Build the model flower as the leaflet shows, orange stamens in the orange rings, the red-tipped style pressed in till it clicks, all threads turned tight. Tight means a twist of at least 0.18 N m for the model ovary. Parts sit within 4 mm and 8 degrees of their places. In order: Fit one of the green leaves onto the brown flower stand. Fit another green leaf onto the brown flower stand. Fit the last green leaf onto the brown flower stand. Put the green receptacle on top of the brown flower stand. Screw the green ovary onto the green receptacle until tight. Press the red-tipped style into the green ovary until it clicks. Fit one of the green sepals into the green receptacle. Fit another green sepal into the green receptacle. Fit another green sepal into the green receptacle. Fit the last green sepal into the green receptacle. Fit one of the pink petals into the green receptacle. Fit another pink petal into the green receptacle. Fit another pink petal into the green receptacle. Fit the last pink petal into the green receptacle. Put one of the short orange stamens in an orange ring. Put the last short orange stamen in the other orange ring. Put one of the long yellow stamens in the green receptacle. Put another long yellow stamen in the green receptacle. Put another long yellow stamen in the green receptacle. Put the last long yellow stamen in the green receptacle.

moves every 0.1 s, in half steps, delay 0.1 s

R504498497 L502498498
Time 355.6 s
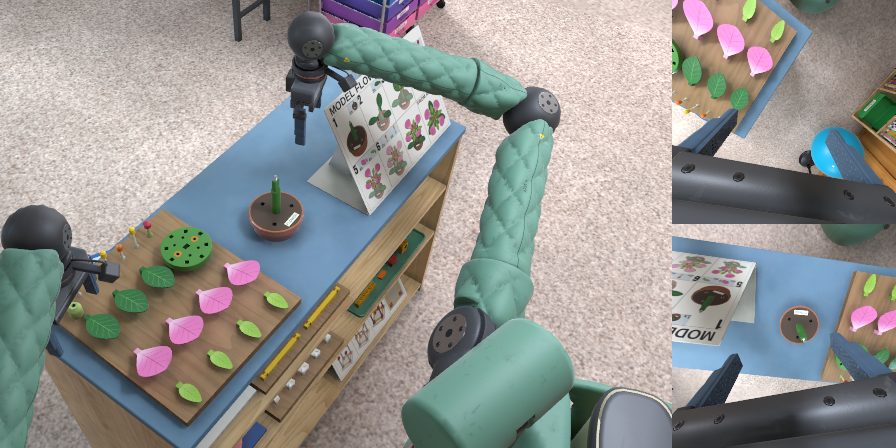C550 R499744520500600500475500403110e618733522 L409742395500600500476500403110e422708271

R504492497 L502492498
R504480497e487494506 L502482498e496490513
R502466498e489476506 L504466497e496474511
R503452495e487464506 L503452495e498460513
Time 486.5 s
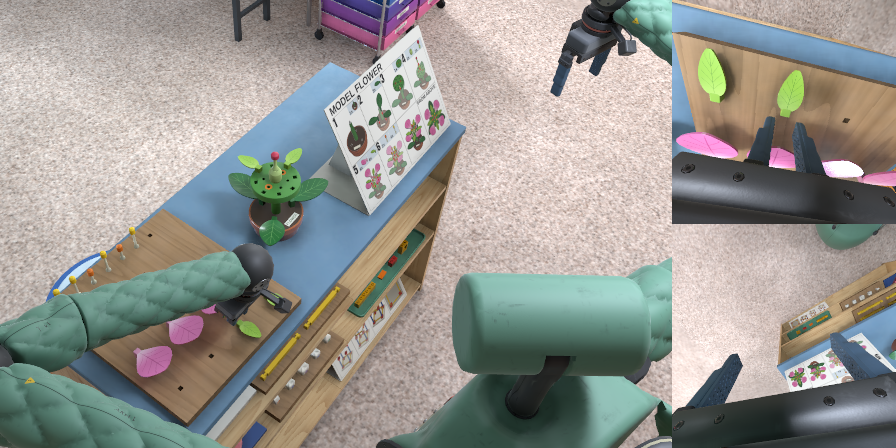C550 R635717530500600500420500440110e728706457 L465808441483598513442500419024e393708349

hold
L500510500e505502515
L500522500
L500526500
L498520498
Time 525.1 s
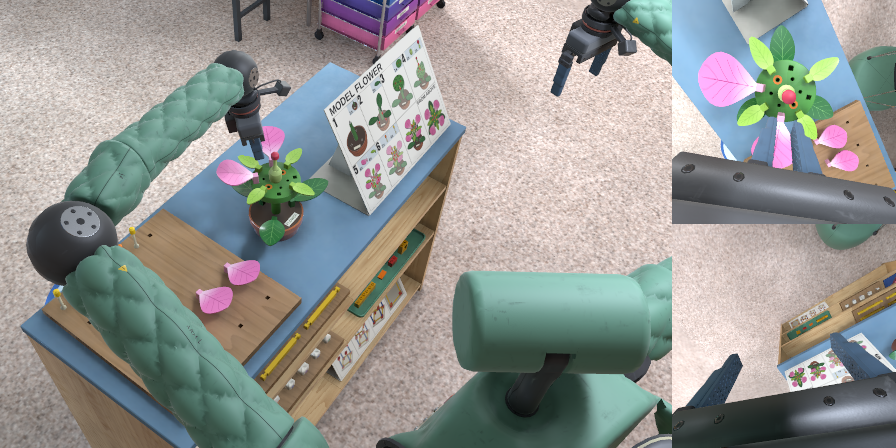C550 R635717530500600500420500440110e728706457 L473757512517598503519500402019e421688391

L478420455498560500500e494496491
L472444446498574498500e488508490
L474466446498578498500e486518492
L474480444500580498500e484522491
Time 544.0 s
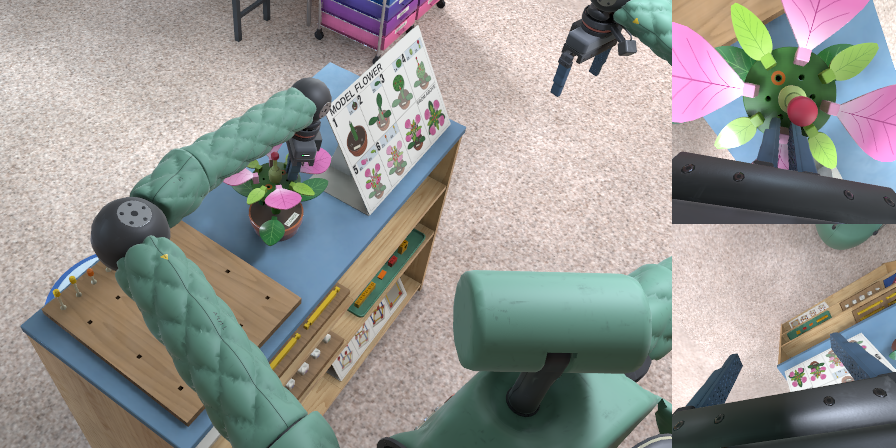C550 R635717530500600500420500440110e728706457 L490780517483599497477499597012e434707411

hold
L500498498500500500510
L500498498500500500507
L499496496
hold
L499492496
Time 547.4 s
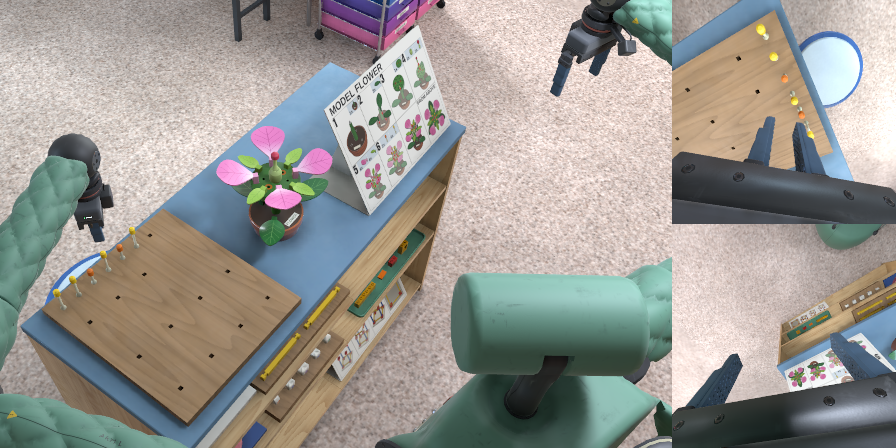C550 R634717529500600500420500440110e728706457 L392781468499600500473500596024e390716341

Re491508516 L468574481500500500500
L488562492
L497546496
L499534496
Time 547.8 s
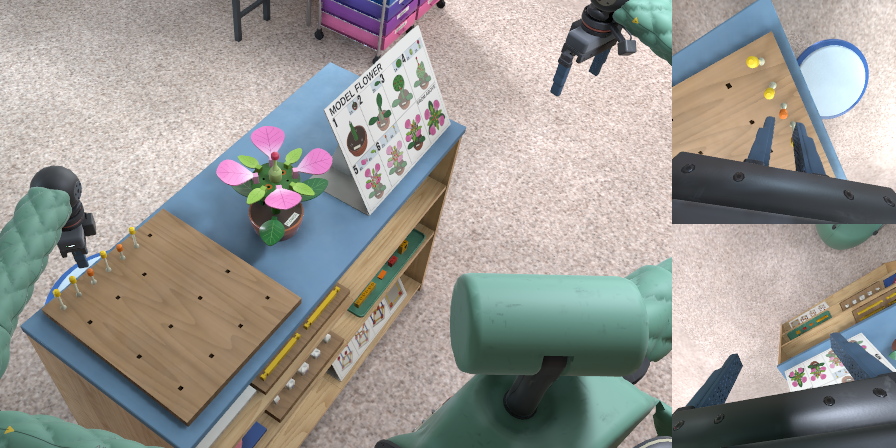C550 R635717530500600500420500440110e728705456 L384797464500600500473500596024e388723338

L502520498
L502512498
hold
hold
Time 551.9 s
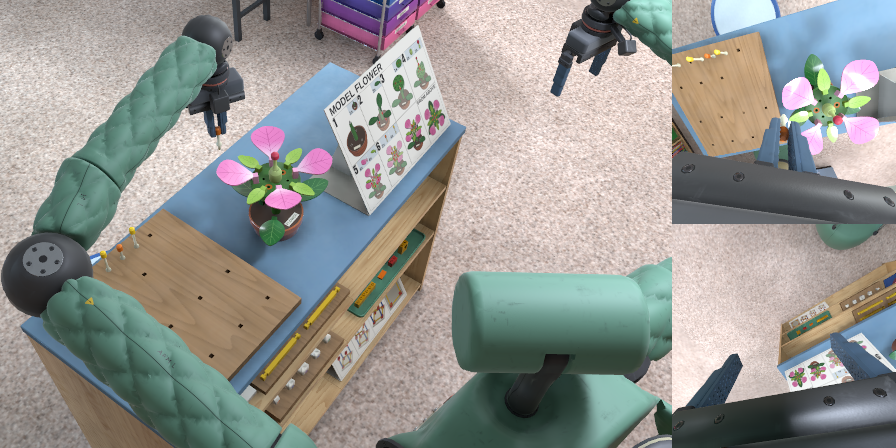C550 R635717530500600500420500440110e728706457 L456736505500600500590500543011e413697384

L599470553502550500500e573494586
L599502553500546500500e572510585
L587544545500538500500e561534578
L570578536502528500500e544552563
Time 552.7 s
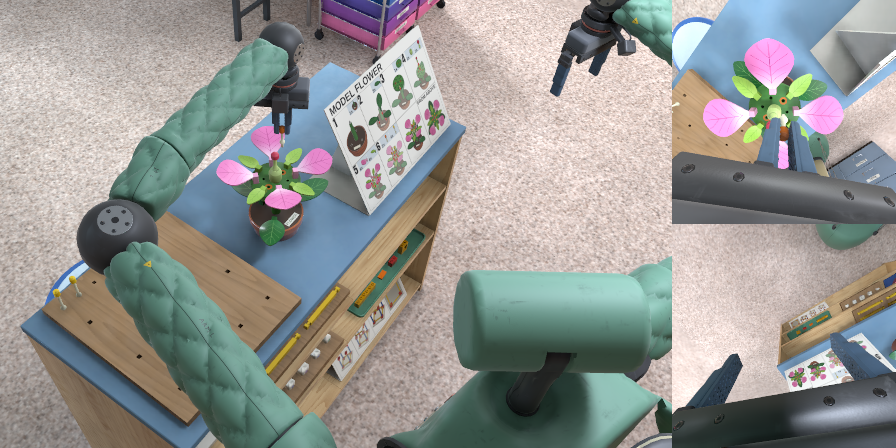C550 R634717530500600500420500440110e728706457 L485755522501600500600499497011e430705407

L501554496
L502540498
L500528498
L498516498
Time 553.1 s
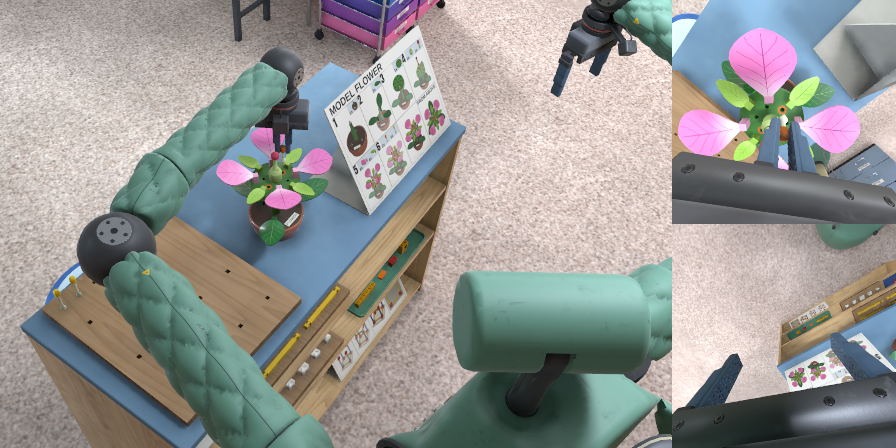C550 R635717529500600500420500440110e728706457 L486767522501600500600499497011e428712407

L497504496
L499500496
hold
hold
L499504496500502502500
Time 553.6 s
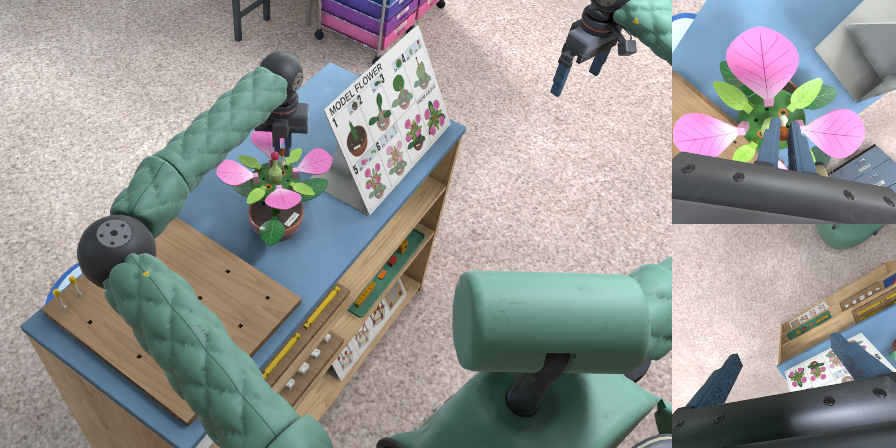C550 R635717529500600500420500440110e728706457 L485768522501600500600499498011e428714407

L499512496
L499514496498500502500
L499510496e515506516
L501510496500500500500e513508514
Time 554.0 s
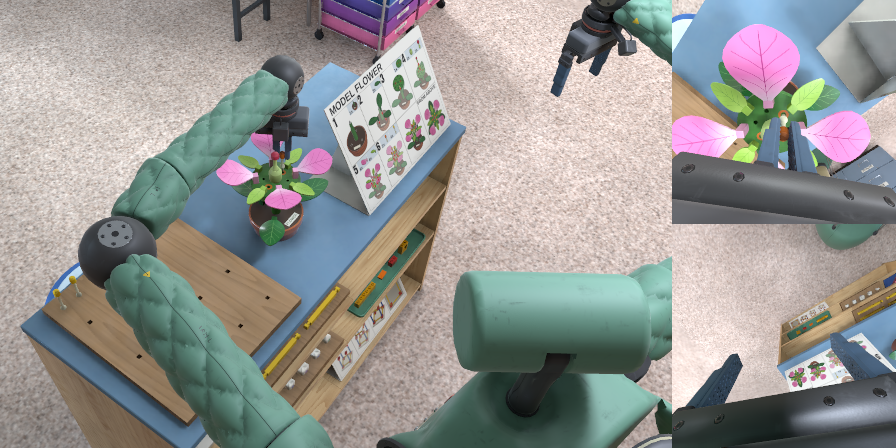C550 R635717530500600500420500440110e728706457 L485771522499600500600501497011e428715408

L501512496e510514512
L499514496e510516512
L500510498
L500504498
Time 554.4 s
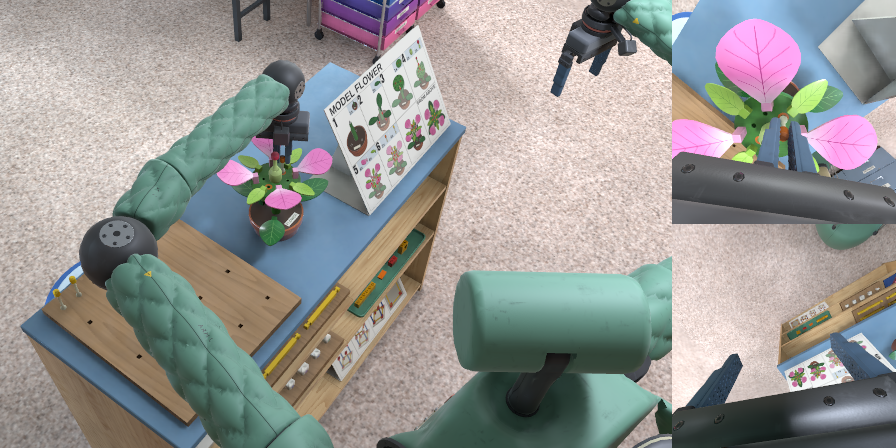C550 R635717529500600500420500440110e728706457 L485774522499600500600501497011e428715408

hold
L499498496
hold
hold
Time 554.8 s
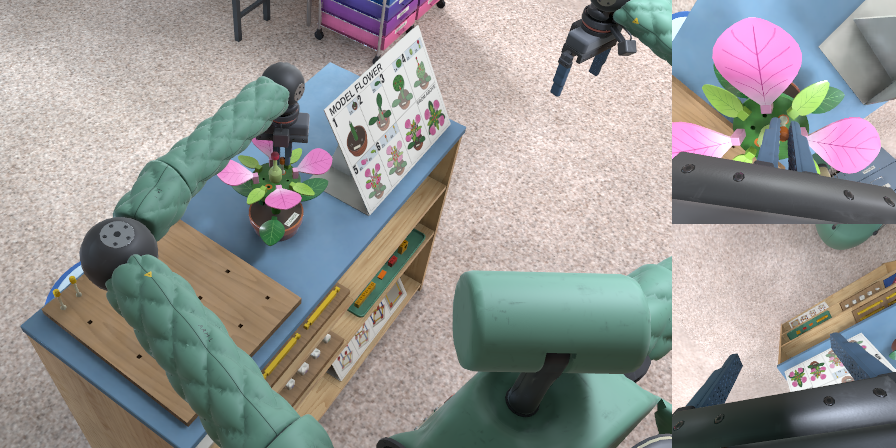C550 R635717530500600500420500440110e728706457 L485775522499600500600501497011e428716408

L500498498500500500510
L500498498500500500507
hold
hold
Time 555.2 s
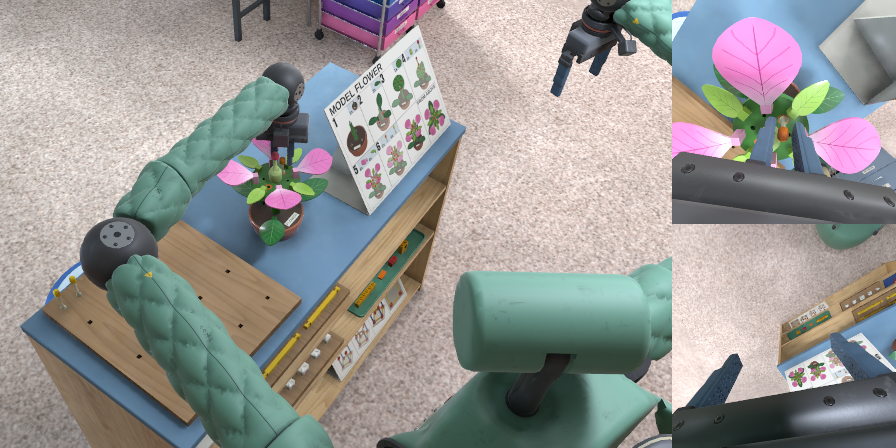C550 R635717530500600500420500440110e728706457 L485775522499600500600501497018e428716408

L499492496
L499484496
L499470496
L499456496
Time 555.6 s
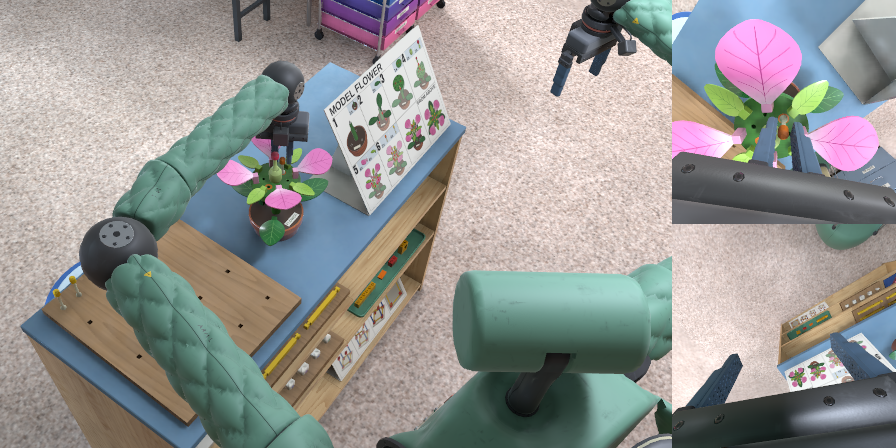C550 R635717530500600500420500440110e728706457 L485773522499600500600501497018e428716408

L499438496
L502418498e518464507
L491400494500494500506e517452505
L473388485500484500500e507450493
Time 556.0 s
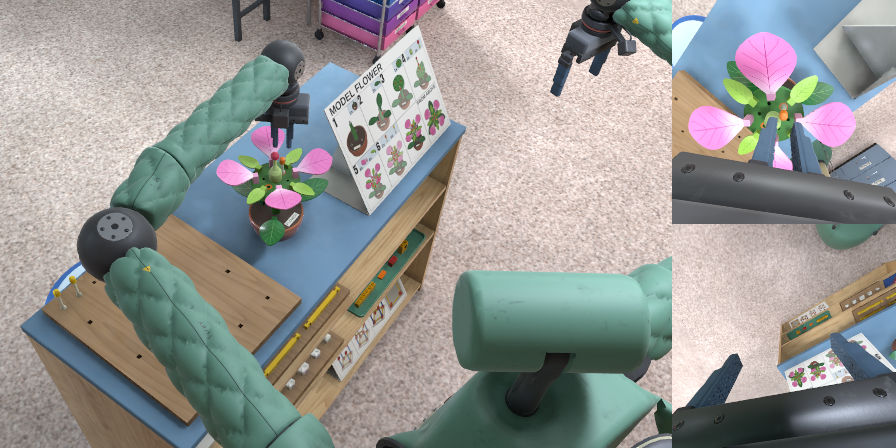C550 R634717530500600500420500440110e728706457 L485759522499600500600501497018e429709407

L446400471500470500500e489458475
L420426460500456500500e472470460
L400464451500442500500e459490451
L393506450500432500500e454506449
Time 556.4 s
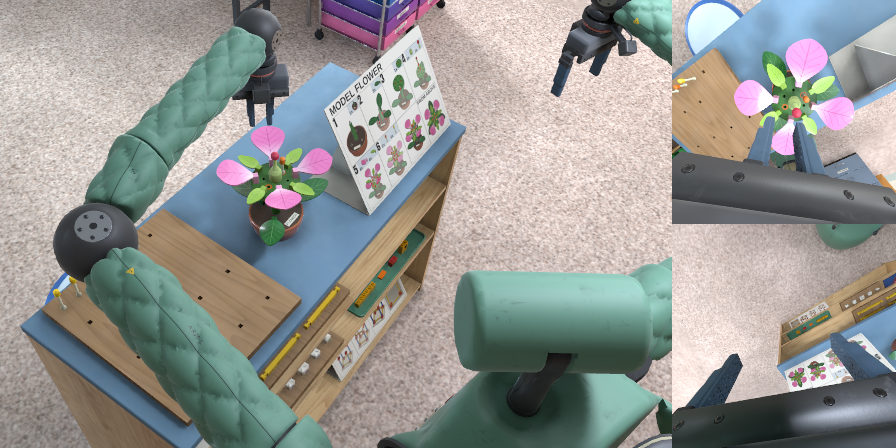C550 R635717529500600500420500440110e728706457 L472740515499600500597501524024e425699400

L398540451500430500500e455520451
L402554453500430500500e455530451
L404560452500430500500e457534451
L402562453500428500500e461532452
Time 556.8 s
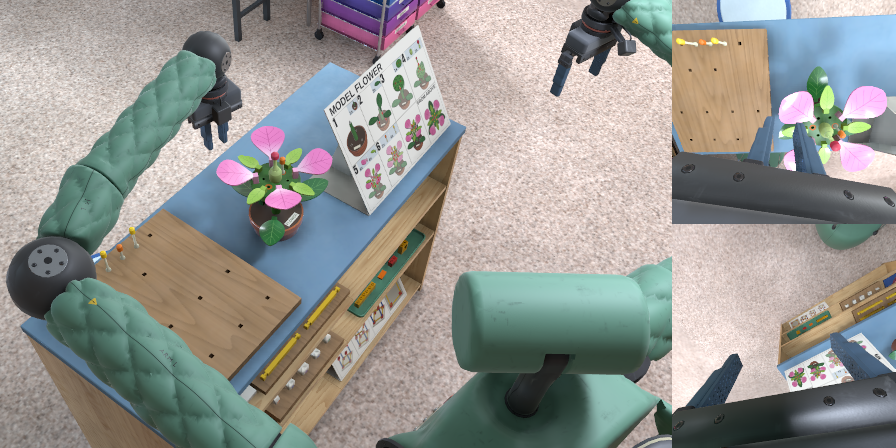C550 R635717530500600500420500440110e728706457 L449750505500600500571500570024e413701386

L404560452500428500500e466530455
L402564453500428500500e467532455
L402564453500430500500e470534457
L402562453500430500500e472536458
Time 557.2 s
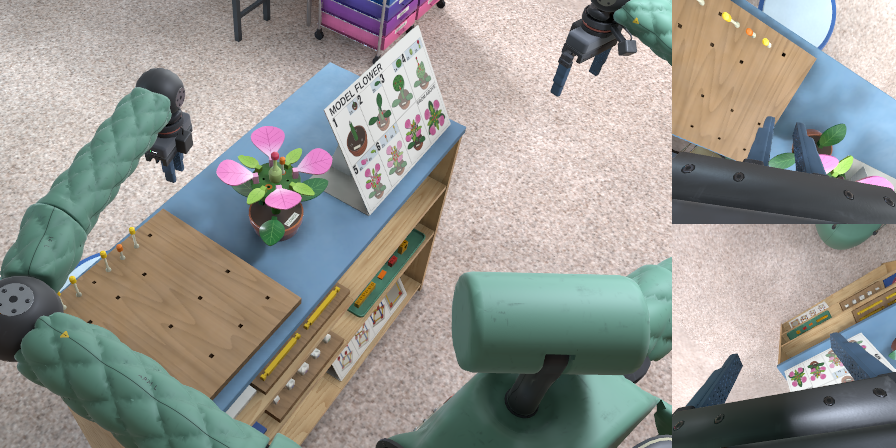C550 R635717529500600500420500440110e728706457 L428764496500600500526500597024e403707372

L400562453500428502500e474536460
L404562452500432502500e479532465
L409568456500442500500e483536471
L418572460500456500500e486542478
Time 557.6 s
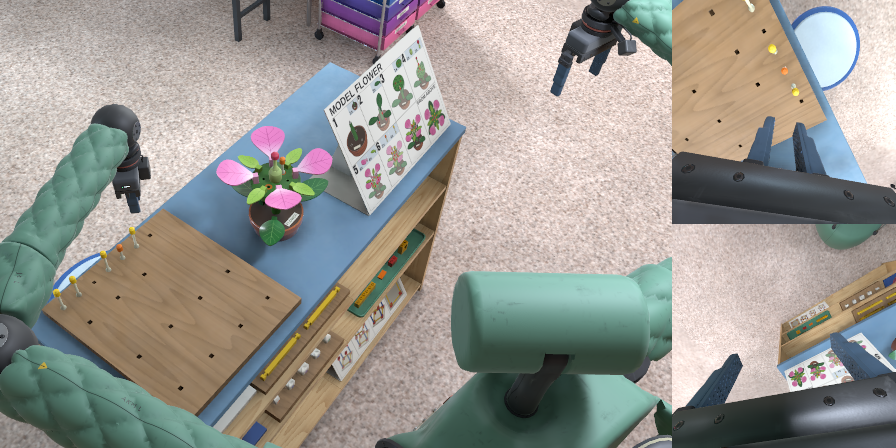C550 R634717529500600500420500440110e729705456 L407778486500600500474500597024e396713361

L442576470500472500500e492540487
Re491512516 L466576482500486500500e496540503
L488560492500496502500
L497548496
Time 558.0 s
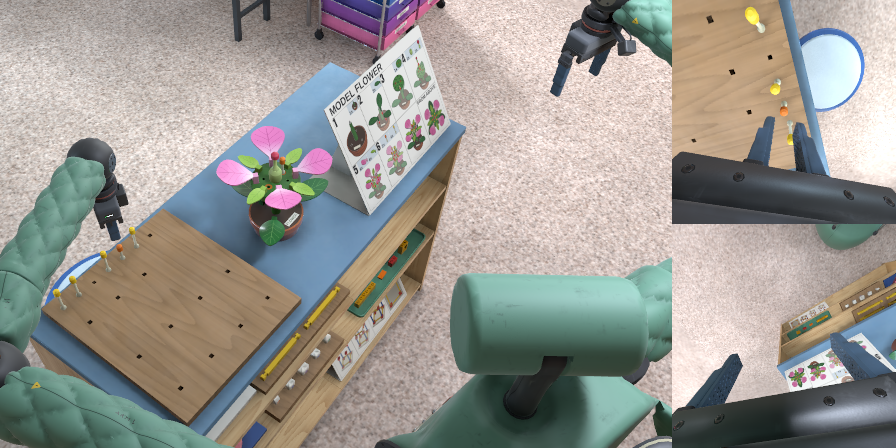C550 R635717530500600500420500440110e728706457 L396795481500600499457501590024e393721355

L500532498
L500522498
L499510496
L499502496
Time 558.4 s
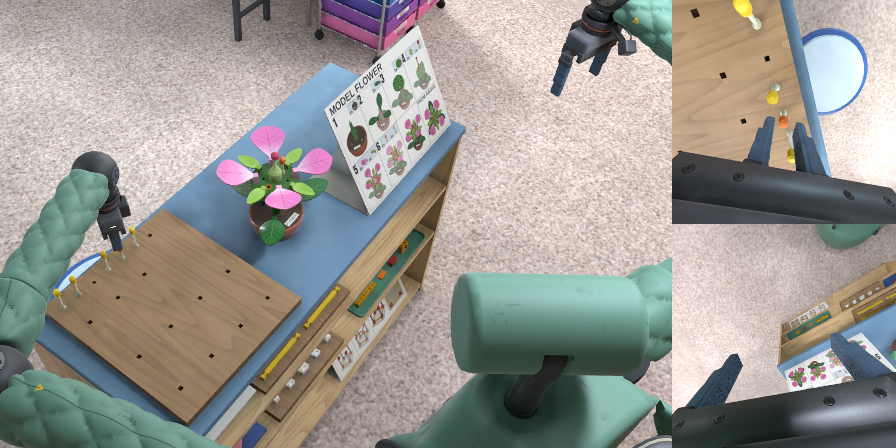C550 R635717530500600500420500440110e728705456 L396802481499600499457500590024e393725356

hold
hold
L500508498502498498500
L500520498
L500524498
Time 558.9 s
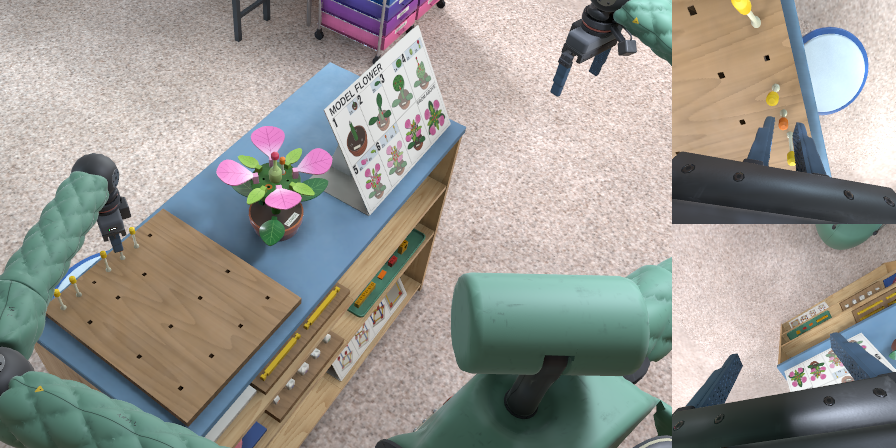C550 R635717530500600500420500440110e728705456 L396804481500600500456500590024e393726356

L500520498e506512519
Re493512516 L500514498e505508515
L500508498e507506515
Re488522523 L499506496
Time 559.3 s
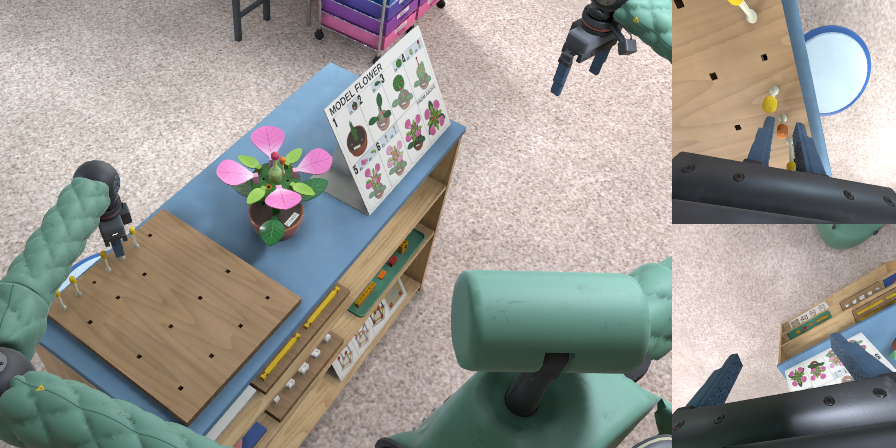C550 R634717529500600500420500440110e729704456 L396809481500600500456500590024e393727356

L500498498500500500476e504508511
hold
hold
hold
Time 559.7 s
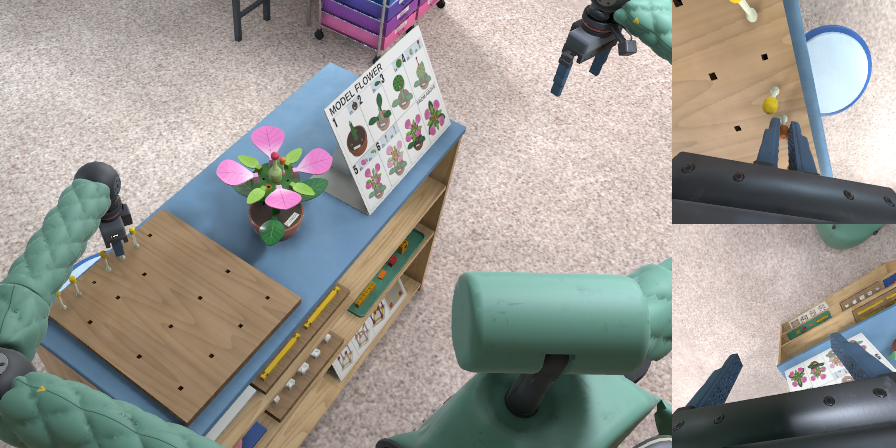C550 R635717529500600500420500440110e729705456 L396809481500600500456500590012e393728356

hold
L498494498
L498486498
L500478498
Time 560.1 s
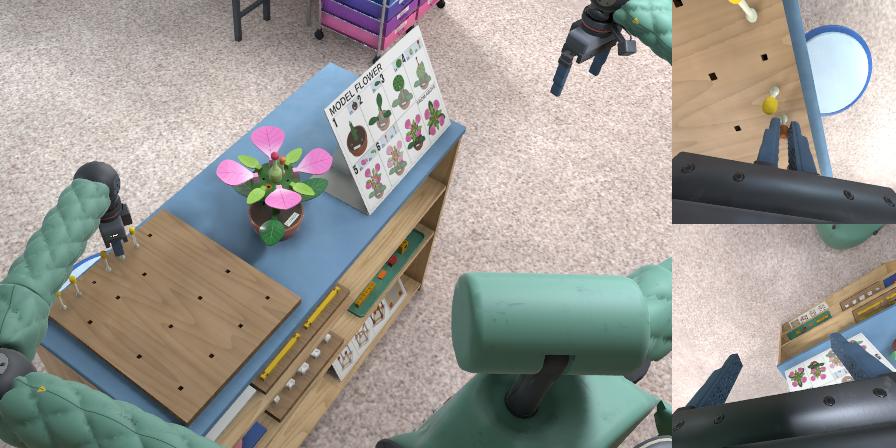C550 R634717530500600500420500440110e728705456 L396809481501600500456500590011e393728356

L499470496
L499454496
L502438498e506474509
L510418500500498500500e506468513
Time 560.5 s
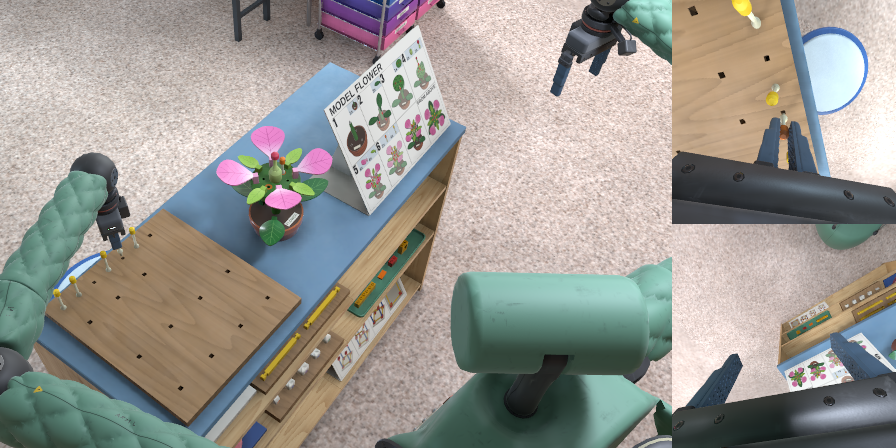C550 R634717529500600500420500440110e729705456 L396801481500600500456500590011e393726355

L521400504500496500500e509462515
L547396514500492500500e514454524
L571404520500488500500e519462537
L584404525500484500500e525456546
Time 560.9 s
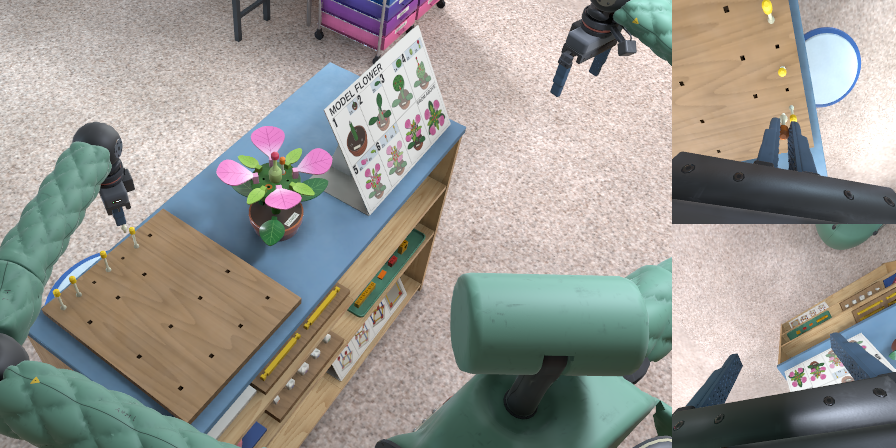C550 R635717529500600500420500440110e729705456 L403781484500600500452500588011e394716356

L586410527500482498500e527458548
L588410525500480498500e530460552
L586412525500480500500e532460551
L585412523500480500500e534462553
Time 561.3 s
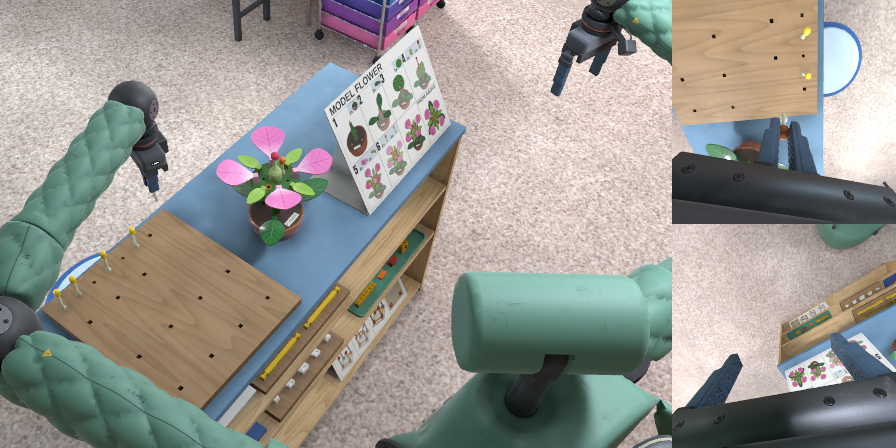C550 R635717530500600500420500440110e728705456 L422762490500600500440500580011e399705363

L586410525500482498500e538458552
L586412525500482498500e543456555
L586412525500480500500e547456557
L588416527500480500500e551454558
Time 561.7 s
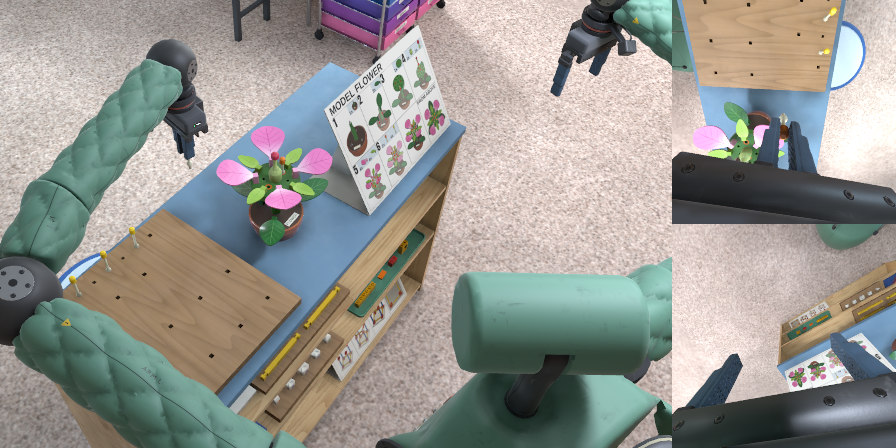C550 R635717530500600500420500440110e728705456 L441743496500600500429500570011e406695372

L594426528500480500500
L603456530500480500500
L610494533502480500500e554492572
L599540531502484498500e545512567
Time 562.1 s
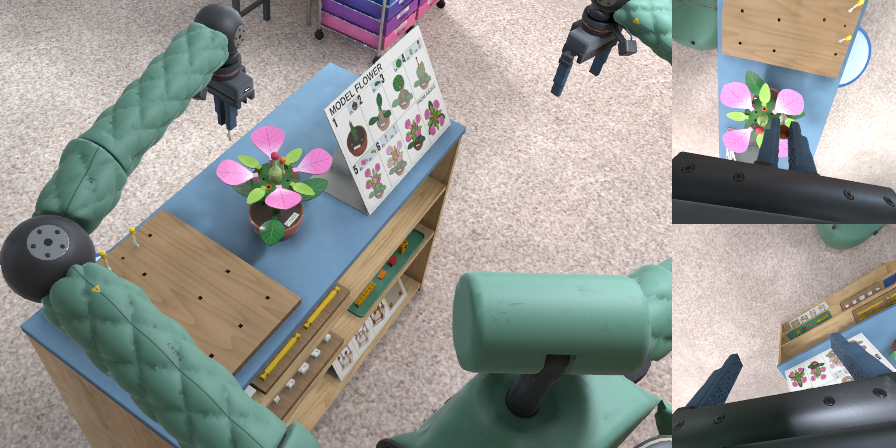C550 R635717529500600500420500440110e728705457 L463731503500600500419500559011e416686383

L577574523500490498500e533530557
L547602512500494500500e516550546
L519608503502496500500e501556530
L506596497e498552523
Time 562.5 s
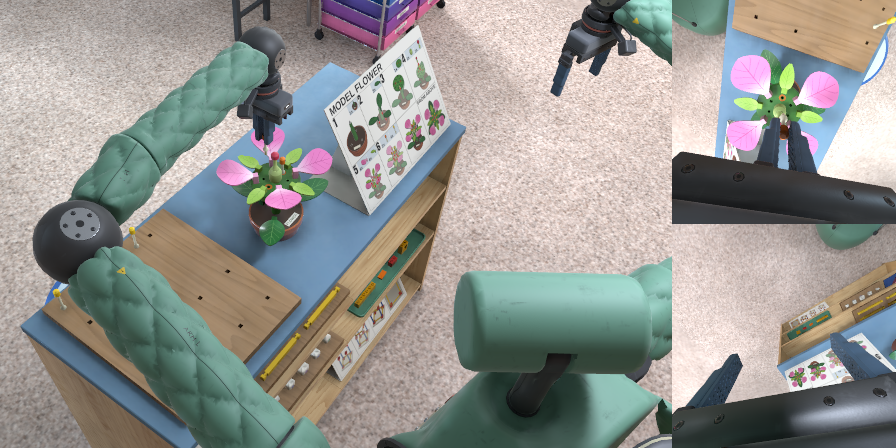C550 R635717530500600500420500440110e728706457 L477749508500600500415500552011e422689393

L501578496
L501556496
L501540496
L500526498
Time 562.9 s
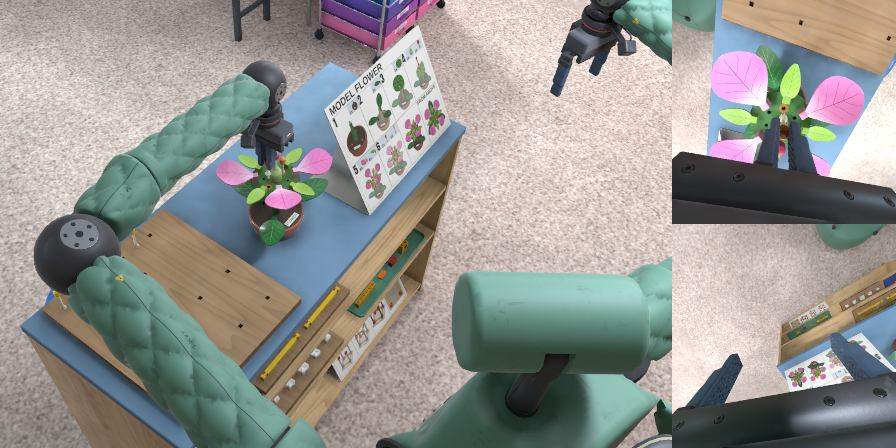C550 R635717529500600500420500440110e728705456 L478765508500600500415500552011e420698394

L500518498
hold
L497500496
hold
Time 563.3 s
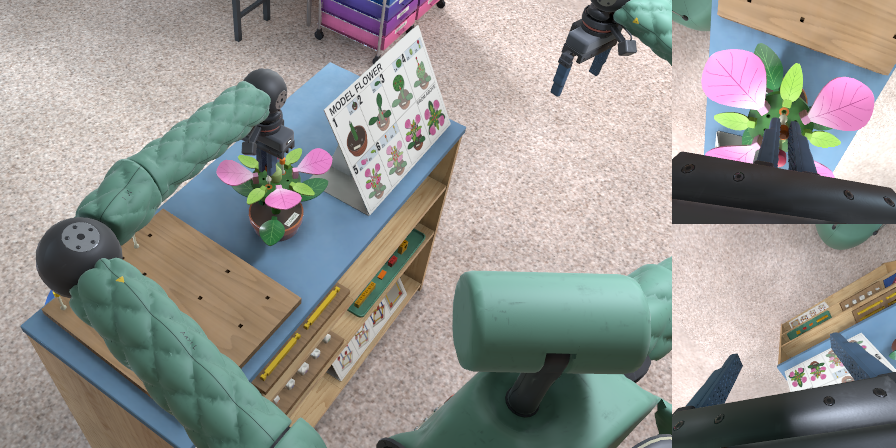C550 R635717530500600500420500440110e728705457 L478768508500600500415500552011e420701395

L499496496
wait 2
L500504498
L500512500498500502500
L500514500e513508518
